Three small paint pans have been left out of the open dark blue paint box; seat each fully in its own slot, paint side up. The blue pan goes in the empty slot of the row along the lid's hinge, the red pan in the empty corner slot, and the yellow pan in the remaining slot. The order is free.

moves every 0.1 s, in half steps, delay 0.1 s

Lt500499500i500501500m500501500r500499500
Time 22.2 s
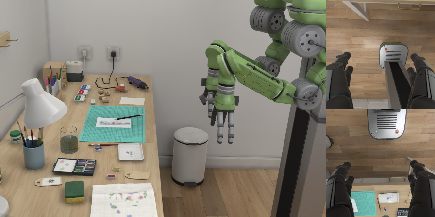C522 R561653642500600500505500400126t518426647i518574647m482574647r482426647e624614678 L560646568500600500495500600126t518574647i518426647m482426647r482574647e632610576

R490490501508488515500t500506500i500494500m500494500r500506500 L484498500500500502500t500494500i500506500m500506500r500494500
R472476500519468537500t500512500i500489500m500489500r500511500 L456498498499500504500t500488500i500512500m500512500r500488500
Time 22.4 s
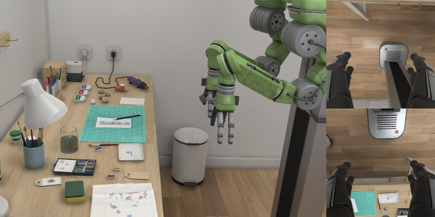C522 R561653642499600501506501400126t518426647i518573647m482573647r482427647e624614678 L560646568500600500495500600126t518573647i518427647m482427647r482573647e632610576

R456466498526456554500t500511500i500489500m500489500r500511500 L426494495501500508500t500489500i500512500m500512500r500488500
R446462498531452561500t500509499i500490499m500490499r500510499e506538525 L402488492500500512500t500491500i500511500m500511500r500489500e458506496
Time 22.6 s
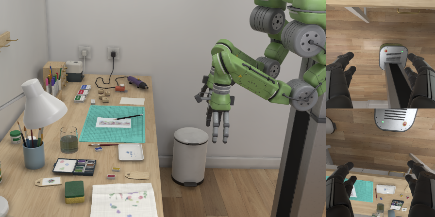C522 R556649642481598508519511402114t518435647i518565647m482565647r482435647e625616680 L554645568498600500495500600114t518565647i518435647m482435647r482565647e628610576

R438458497537452564500t500506500i500489500m500489500r500511500 L387478487499500518500t500494500i500511500m500511500r500489500
R432454498541454567500t500505500i500489500m500489500r500511500 L381466483499500520500t500495500i500511500m500511500r500489500
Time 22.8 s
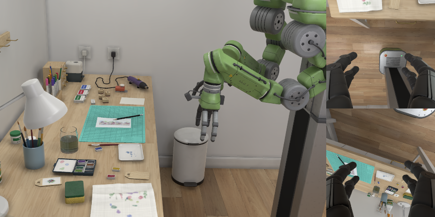C522 R549645642457589514532529410103t518440647i518559647m482559647r482441647e626619682 L542644566493600500495500600102t518560647i518441647m482441647r482559647e620610575

R426450497542458569500t500505500i500488500m500488500r500512500 L386454477499500522500t500495500i500511500m500511500r500489500
R420446496546460569500t500507500i500489500m500489500r500511500 L393444474499500524500t500493500i500511500m500511500r500489500
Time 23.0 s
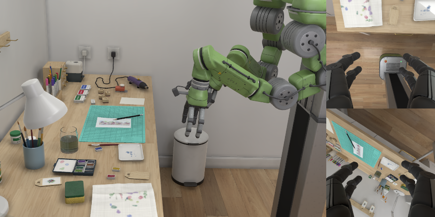C522 R541639642434573517536551422093t518443647i518552647m482552647r482448647e626623685 L529640564487599500495500600092t518556647i518449647m482449647r482551647e610609574

R415446498551466568500t500508500i500489500m500489500r500511500 L403430470498500526500t500492500i500511500m500511500r500489500
R412444495555470569500t500508500i500488500m500488500r500512500 L414418463498500528500t500491500i500512500m500512500r500488500
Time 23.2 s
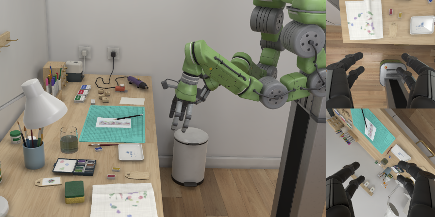C522 R531633642416551518530572438081t518448647i518545647m482545647r482455647e627626688 L517634562479598499495500600081t518552647i518455647m482455647r482545647e601608572

R408442495557472567500t500509500i500488500m500488500r500512500e508514501 L427408459498500528500t500491500i500512500m500512500r500488500e434496478
R408444495558476561500t500509500i500488500m500488500r500512500e511504494 L438400457498500528500t500491500i500512500m500512500r500488500e445484478
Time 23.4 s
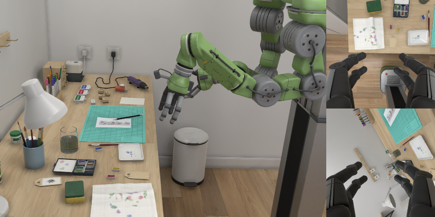C522 R520626641404525516516589458069t518453647i518538647m482538647r482462647e628628688 L508625557470595499495500600068t518546647i518462647m482462647r482538647e594606570

R406444494563478556500t500509500i500488500m500488500r500512500 L446394456500500528500t500492500i500512500m500512500r500488500e457464476
R404442494563480552500t500511500i500493500m500493500r500507500 L454392457498500526500t500489500i500506500m500506500r500494500
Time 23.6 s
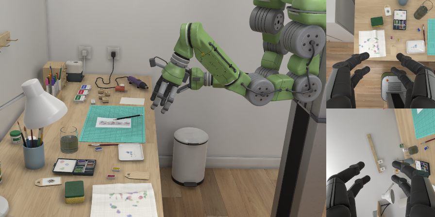C522 R510618640401500510498598479057t518459647i518531647m482531647r482468647e629629686 L501613553460592498495500600056t518541647i518469647m482469647r482531647e587604568

R402446496567480542500t500512500i500494500m500494500r500506500 L458392455498500526500t500488500i500506500m500506500r500494500
R399444497572480535500t500512500i500496500m500496500r500504500 L458390455498500526500t500488500
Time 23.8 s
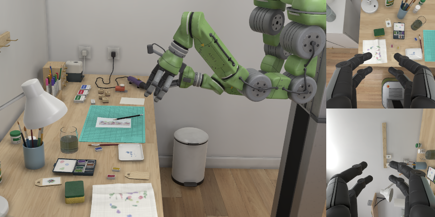C522 R499612638402481500481598502045t518466647i518526647m482526647r482473647e627632681 L496602548452588498495500600045t518534647i518473647m482473647r482527647e583599565

R399446497575480525500t500503499i500493498m500493498r500507498 L456394455499500522500t500496499i500508498m500508498r500492498
R401446498576480519500t500512496i500479493m500479493r500521493 L454394457499500520500t500488496i500521493m500521493r500479493
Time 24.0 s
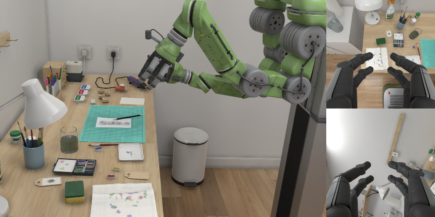C522 R489605637405471486468591527035t518473647i518524647m482524647r482476647e621634676 L491590543445583498495500600035t518527647i518476647m482476647r482524647e578595562

R404444496577480513500t500502500i500499500m500499500r500501500 L453404461499500518500t500497499i500503499m500503499r500497499
R406448494578480507500t500509499i500492498m500492498r500508498 L454418467498500516500t500491498i500507498m500507498r500492498
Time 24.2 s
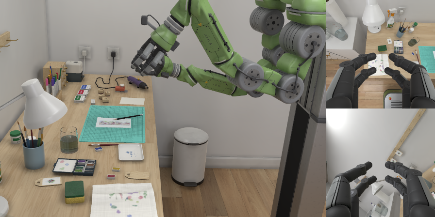C522 R478600635409471471460578549020t518478645i518513643m482513643r482487643e611633672 L485579538439579498496499600019t518522645i518487643m482487643r482513643e573588558

R410452493577482501500t500498502i500511503m500511503r500489503 L459436476498498512500t500502502i500489503m500489503r500511503
R414454494576486495500i500508502m500508502r500492502 L466454483499498508500
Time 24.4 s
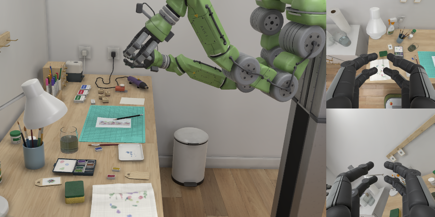C522 R468595633412479457454560565018t518480645i518514644m482514644r482486644e600628671 L480571534436576497496500600017t518519645i518486644m482486644r482513644e568582555

R416458494574488489500t500497501 L477474491499500506500
R418460492573490484500 Li500496501m500496501r500504501
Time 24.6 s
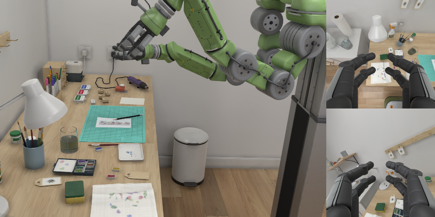C522 R458591631415495448451540577027t518478646i518521646m482521646r482479646e589620671 L476567533434575497495500600026t518522646i518479646m482479646r482520646e565578553

R425464491568492478500 L502498500t500501500
R431468490563494473500
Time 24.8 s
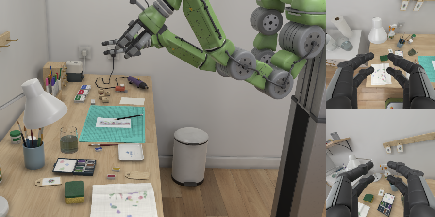C522 R450588629417514446449522583029t518477646i518523647m482523647r482477647e577610670 L475566532433574497495500600029t518522647i518478646m482478646r482522646e564578553

R441474491553496469500
R454478495541498466500
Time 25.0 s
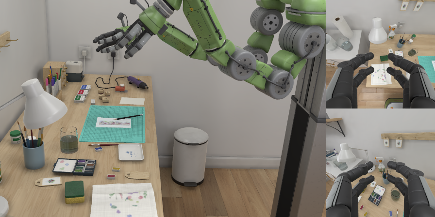C522 R442586627421534449448508585030t518477646i518523647m482523647r482477647e565598668 L475566532433574497495500600030t518523646i518477646m482477646r482523646e564578553

R462482496534498462500
R472484498527498470500
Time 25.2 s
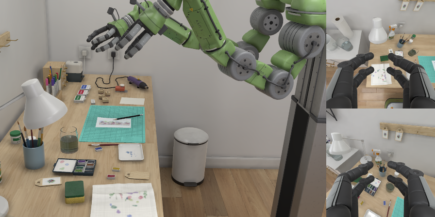C522 R437585626427551454448503585030t518477646i518523647m482523647r482477647e556585665 L475566532433574497495500600030t518523646i518477646m482477646r482523646e564578553

R488488502514500484500
R501496504505502495500
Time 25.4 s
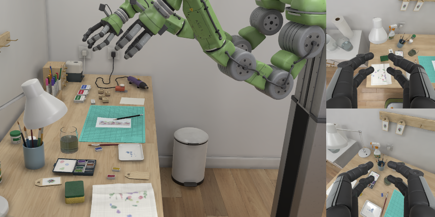C522 R434584625433562458447500585030t518477646i518523647m482523647r482477647e549573663 L475566532433574497495500600030t518523646i518477646m482477646r482523646e564578553

hold
hold
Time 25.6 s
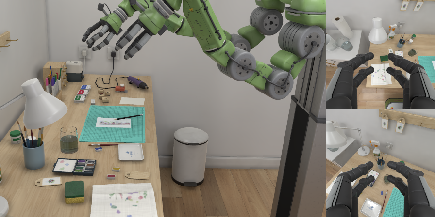C522 R435584626434563460448500585030t518477646i518523647m482523647r482477647e548571663 L475566532433574497495500600030t518523646i518477646m482477646r482523646e564578553

R501496504
hold
